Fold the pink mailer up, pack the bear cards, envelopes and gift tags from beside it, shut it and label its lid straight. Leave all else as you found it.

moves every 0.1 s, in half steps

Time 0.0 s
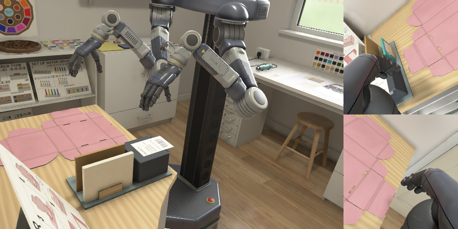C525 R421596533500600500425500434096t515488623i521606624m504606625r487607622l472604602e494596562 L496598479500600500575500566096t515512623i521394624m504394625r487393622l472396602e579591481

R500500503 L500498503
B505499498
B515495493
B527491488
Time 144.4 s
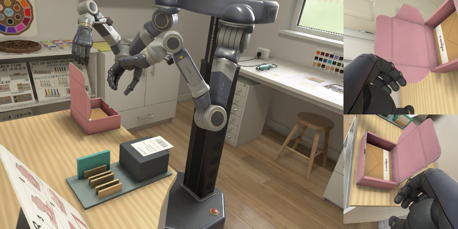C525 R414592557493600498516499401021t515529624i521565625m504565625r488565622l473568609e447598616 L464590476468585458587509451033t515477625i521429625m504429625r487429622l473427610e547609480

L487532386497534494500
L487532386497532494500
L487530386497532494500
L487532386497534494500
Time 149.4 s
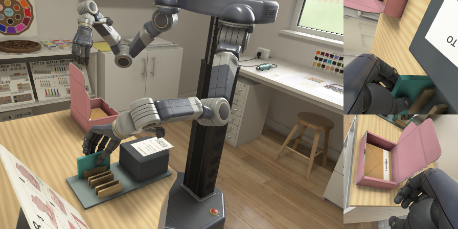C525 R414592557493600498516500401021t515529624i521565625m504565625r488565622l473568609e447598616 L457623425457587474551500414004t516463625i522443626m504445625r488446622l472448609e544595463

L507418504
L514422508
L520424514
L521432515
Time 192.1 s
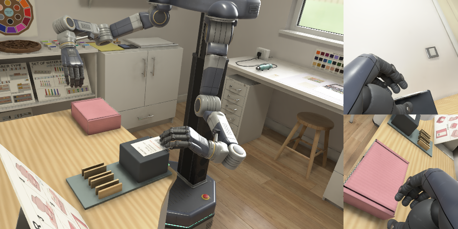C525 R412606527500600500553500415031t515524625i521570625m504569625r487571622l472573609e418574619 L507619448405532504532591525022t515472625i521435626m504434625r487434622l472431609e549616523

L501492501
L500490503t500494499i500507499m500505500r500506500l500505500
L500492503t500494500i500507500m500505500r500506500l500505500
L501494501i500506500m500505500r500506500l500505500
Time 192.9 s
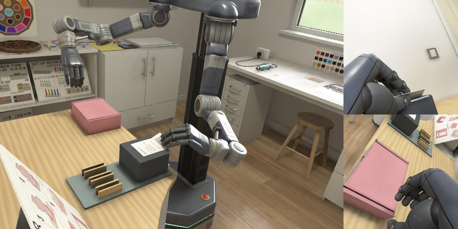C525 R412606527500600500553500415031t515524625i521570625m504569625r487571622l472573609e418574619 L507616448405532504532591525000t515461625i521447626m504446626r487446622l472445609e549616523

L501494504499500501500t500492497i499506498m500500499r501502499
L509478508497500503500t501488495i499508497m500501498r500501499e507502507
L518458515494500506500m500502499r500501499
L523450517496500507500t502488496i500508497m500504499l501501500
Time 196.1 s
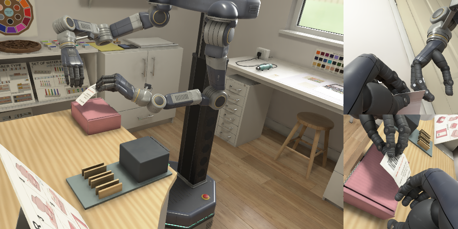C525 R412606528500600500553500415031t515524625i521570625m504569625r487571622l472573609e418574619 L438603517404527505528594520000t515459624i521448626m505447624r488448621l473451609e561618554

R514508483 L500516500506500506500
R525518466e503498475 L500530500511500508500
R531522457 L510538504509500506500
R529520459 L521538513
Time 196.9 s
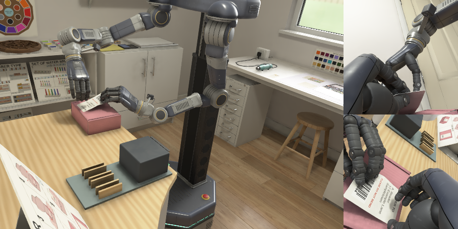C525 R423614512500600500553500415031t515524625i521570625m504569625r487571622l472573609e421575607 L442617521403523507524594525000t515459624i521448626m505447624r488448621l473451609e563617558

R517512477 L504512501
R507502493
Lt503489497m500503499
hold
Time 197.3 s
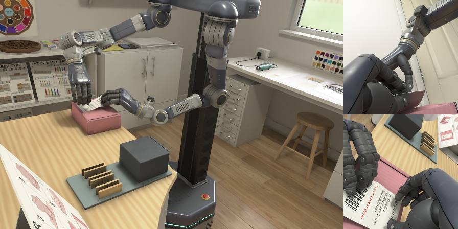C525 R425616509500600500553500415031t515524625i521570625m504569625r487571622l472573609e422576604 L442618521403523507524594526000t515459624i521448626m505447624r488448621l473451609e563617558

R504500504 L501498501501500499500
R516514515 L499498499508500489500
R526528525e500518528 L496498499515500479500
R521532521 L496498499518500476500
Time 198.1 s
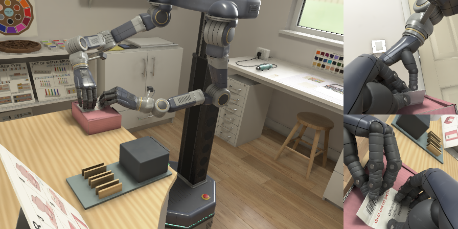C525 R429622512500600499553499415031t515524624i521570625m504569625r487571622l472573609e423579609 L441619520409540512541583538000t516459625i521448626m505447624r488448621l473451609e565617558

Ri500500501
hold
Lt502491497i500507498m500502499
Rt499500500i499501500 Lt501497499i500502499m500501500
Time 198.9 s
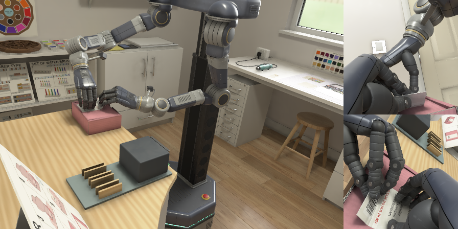C525 R429622512500600499553499415031t515523624i521569625m504570625r487571622l472573609e423579609 L441618520409540512541583538002t515465626i521449626m505445624r488445621l473448609e565617558

Rm500499500 L506492503t500507499i500486500m500490501r500491501l499487500
L507492504t501506498m500494501l500488500
L507494504i500492499m500496501l500491500
L507496504i500497499
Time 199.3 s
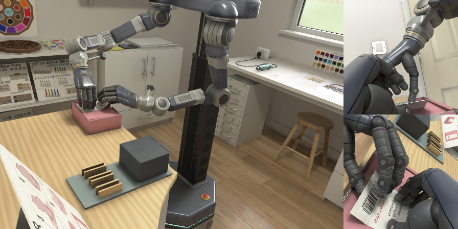C525 R429622512500600499553499415031t515524624i521569626m504569625r487571622l472573609e423580609 L441617520409540511541583538023t513475625i521437626m505437625r488436622l473435609e566616559

Lt504496498
Ri500503500m500501500 L509498503t504495499
Lt505494499m499500500
hold
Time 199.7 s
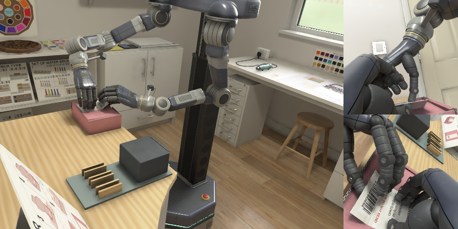C525 R429622513500600499553499415031t515524624i521570625m504570625r487571622l472573609e423580609 L441617520409540511541583538022t513473624i521436625m504437625r488436622l473434609e566616559

Lt505494499
L504498504
L504498504t504495499
L504498504
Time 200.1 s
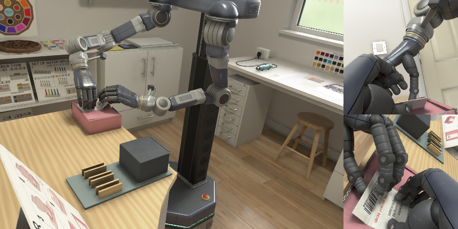C525 R429622513500600499553499415031t515524624i521570625m504570625r487571622l472573609e423579609 L442617520409540511541583538019t515471624i521436625m504437625r488436622l473434609e566616559

Rm500500501 L504498504t504496500
hold
hold
hold
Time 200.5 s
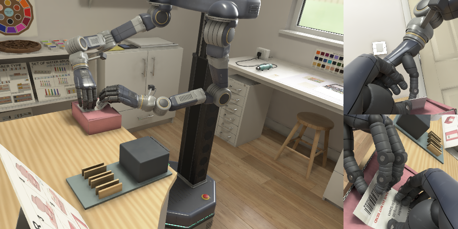C525 R429622512500600499553499415031t515524624i521570625m504569625r487571622l472573609e423579609 L442617521409540511541583538017t515469624i521436625m504437625r488436622l473434609e566616560

L503500503
Rm500501501 Lt503499500
Ri500502501 L503498503
Rt498500500
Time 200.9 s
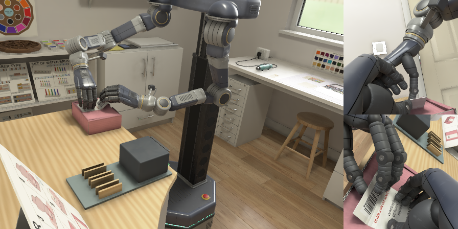C525 R429622512500600499553499415031t515524624i521570625m504569625r487571622l472573609e423579609 L442617521409540511541583538017t516469624i521436625m504437625r488436622l473434609e566616560

Lt503500500
hold
Rm500502501 Lt500501500
Lt497501500
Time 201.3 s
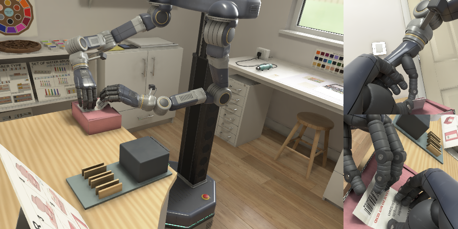C525 R429622512500600499553499415031t515524624i521570626m504569625r487571622l472573609e423580609 L443617521409540512541583538017t518469624i521436625m504437625r488436622l473434609e567616560

Lt497501500
L500502497
Rt498501500 L500504497
L500502497
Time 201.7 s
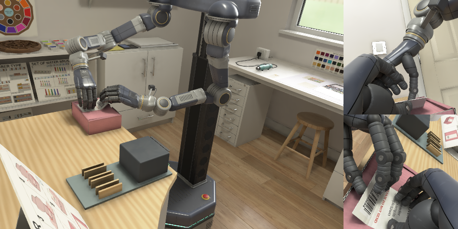C525 R429622512500600499553499415031t515524624i521570626m504569625r487571622l472573609e423580609 L442617521409540512541583538018t515470624i521436625m504437625r488436622l473434609e566616560

hold
Rm500502500
hold
L503500500
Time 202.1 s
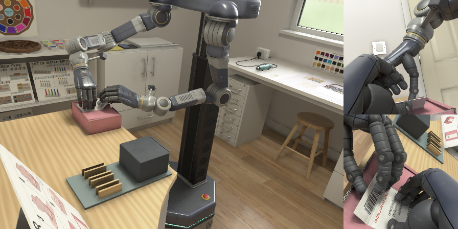C525 R429622513500600499553499415031t515524624i521570626m504570625r487571622l472573609e423580609 L442617521409540512541583538018t515470624i521436625m504437625r488436622l473434609e566616560

Rt498500500i500501500m500502501 L507498504
L514496508
L527490513
L530490513
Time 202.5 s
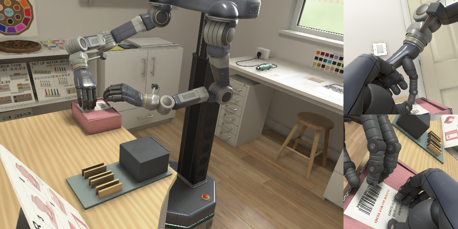C525 R429622513500600499553499415031t515524624i521570626m504570625r487571622l472573609e423580609 L447616523409540512541583538018t515470624i521436625m504437625r488436622l473434609e569615563

Ri500501500 L516494507
L504498501
L500500500
hold
Rm500501501
hold
L501498501
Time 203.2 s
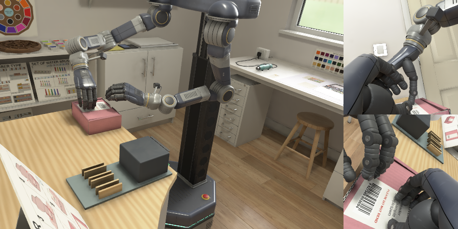C525 R429622512500600499553499415031t515524624i521570625m504570625r487571622l472573609e423580609 L448615523409540512541583538018t515470624i521436625m504437625r488436622l473434609e570614565

Ri500500499
Ri500500499
Ri500499500
Ri500502501
R501514501t500504499i500500501m500499500
R503502500t500509498i500497499m500498499 L515490487
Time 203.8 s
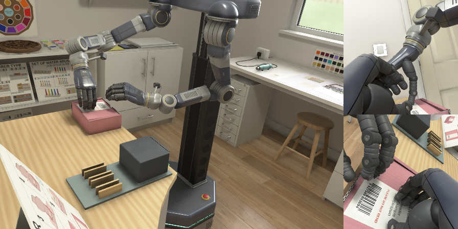C525 R429622512500600499553499415031t515525624i521571625m504570625r487571622l472573609e423580609 L448615523409540512541583538018t515470624i521436625m504437625r488436622l473434609e570614565

R506488497 L534478471
R493482487t500497501i500499500m500501501 L541472462499500499500
R476488479i500502501 L544470459496502496500
R477506483 L539474457491506494500
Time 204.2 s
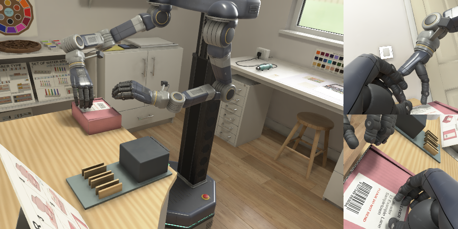C525 R425620509500600500553500415030t515525624i521570625m504570626r487571622l472573609e423577605 L457609514410542512543583536018t515470624i521436625m504437625r488436622l473434609e572613566

R491520492 L532476453486510492500
R499518499t500499500 L527478453483512489500
R500508503m500501500 L525480455484512487500
R500498503 L524482456483510486500
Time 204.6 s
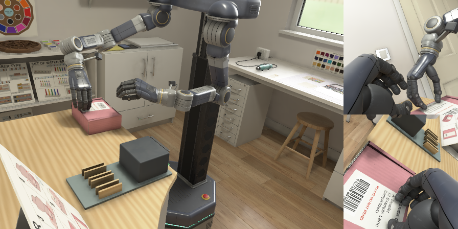C525 R425621508500600499553500415031t515524624i521570625m504570625r487571622l472573609e424578604 L463605504415551514553582521018t515470624i521436625m504437625r488436622l473434609e566616560

R501484504t500499500 L524482456483510486500
R524474518 L524482456482512487500
R553476538e490506541 L524482459482512487500
R565492550 L525480460483512486500
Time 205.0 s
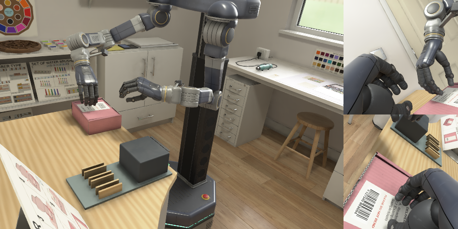C525 R432617514500600499553500415032t515523624i521570625m504570625r487571622l472573609e422578609 L468601494422562513563578505018t515470624i521436625m504437625r488436622l473434609e556619551

R565506550 L524480459483512486500
R546522534 L522482457482510487500
R518534513 L522484457483510489500
R504526501 L515488473489508492500
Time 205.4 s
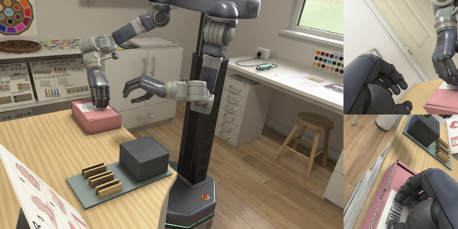C525 R440622519500600499553499415032t515523624i521570625m504570625r487571622l472573609e424584616 L473598485429570510569572490018t515470624i521436625m504437625r488436622l473434609e546619538

L506494491
Rt500501500
hold
Rt500502500
hold
R499494504t500494501i500508500m500509501r500507500l500507500 Lt500507500i500493500m500493500r500493500l500493500
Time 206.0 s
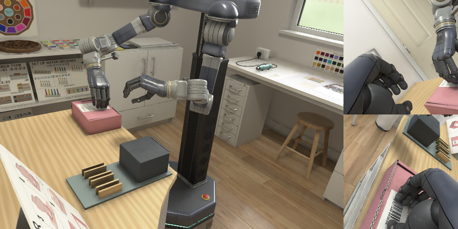C525 R440622519500600499553500415032t515523624i521570625m504570625r487571622l472573609e424584616 L474598484430571510570571489018t515470624i521436625m504437625r488436622l473434609e544618536

R496458510500504500500t500492501i500510500m500511501r500508500 Lt500515500i500486500m500486500r500490500l500487500
R489430523497514500500t500493500i500507500m500508500e483478526 Lt500513500r500490500l500488500
R478436551493528499500i500501500m500501500l500502500e491492561 Lr500492500
R467452571490538499500e503512588 L503498503
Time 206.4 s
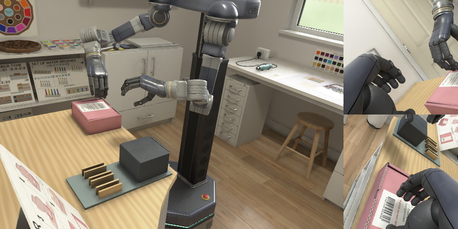C525 R437611525500600497543497410049t515516625i521579625m504580626r487578622l472580609e422582623 L474598484430571510570571489045t515483624i521423625m504423625r488424622l472421609e544618536

R462462578489542497500m500498500e516522592
R462466578490544496500e525524589
R464466577490544496500e533522583
R464466577490544499500t500501500
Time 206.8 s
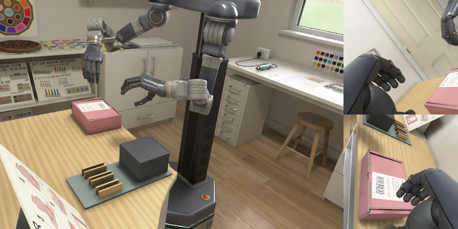C525 R428603542500599488510488401048t515515624i521578625m504578626r487579622l472580609e428587644 L474598484430571510570571489047t515484624i521422625m504423625r488422622l472420609e544619536

R464466577490544499500
R469472565493536499500
R486486534497518500500
R497496509500504500500
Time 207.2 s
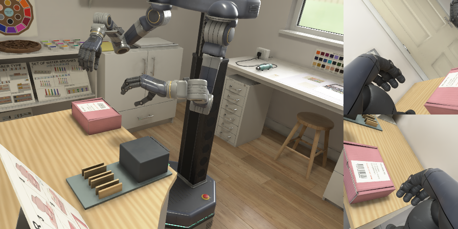C525 R422597555497598482485482403047t515516625i521578625m504578626r487579622l472580609e436591655 L474598484430571510570571489047t515484624i521422625m504423625r488422622l472420609e544618536

hold
hold
hold
R504500501
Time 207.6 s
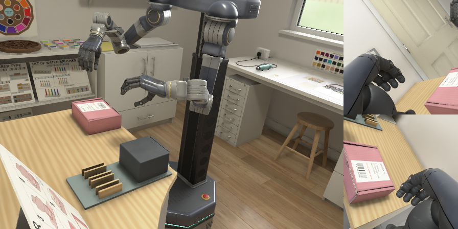C525 R422597555497598483485482403047t515516625i521578625m504578626r487579622l472580609e436591655 L474598484430571510570571489047t515484624i521422625m504423625r488422622l472420609e544618536

L504498504
hold
hold
R503498500
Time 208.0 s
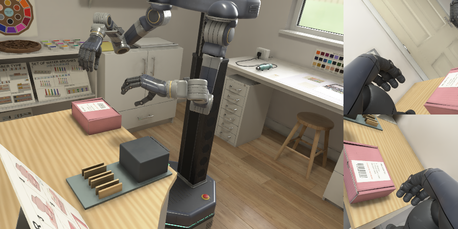C525 R422598555497598483485482403047t515516625i521578625m504578626r487579622l472580609e436591655 L474598485430571510570571489047t515484624i521422625m504423625r488422622l472420609e545618536

hold
hold
hold
hold
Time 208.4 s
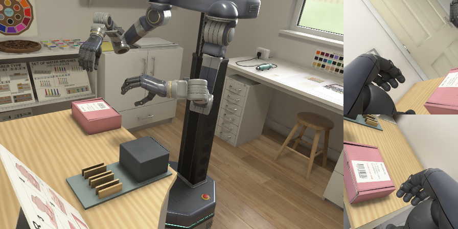C525 R422597554497598483485482403047t515516625i521578625m504578626r487579622l472580609e436591655 L474598485430571510570571489047t515484624i521422625m504423625r488422622l472420609e545618536

hold
hold
hold
hold
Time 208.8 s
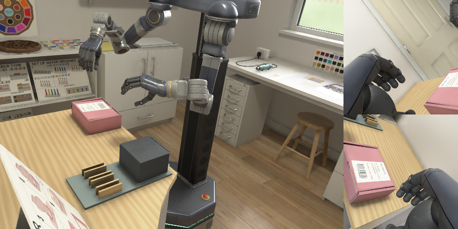C525 R422597554497598483485482403047t515516625i521578625m504578626r487579622l472580609e436591655 L474598485430571510570571489047t515484624i521422625m504423625r488422622l472420609e545618536

done
